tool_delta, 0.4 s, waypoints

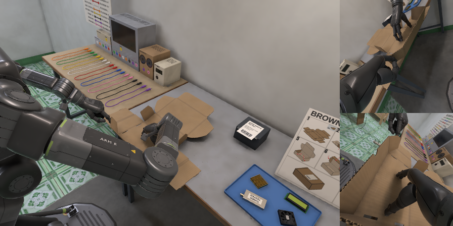R -43 741 718, -1 100 4, -59 -4 81, 96, tips 15 -13 123, 24 106 124, 6 107 125, -10 40 66, -22 39 60. L -297 718 824, 12 99 1, -99 12 -7, 0, tips 33 -78 94, 29 -109 122, 5 -40 64, -10 -38 59, -22 -37 54. Base. Camera 1555, 3 61 79, 100 -6 0

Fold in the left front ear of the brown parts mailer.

R504497514502501499494t500516504i500500500m500488503r500500500l500500500 L536452475480500500500t501499501i501498499m500500500r500501500l500500500 B500500500
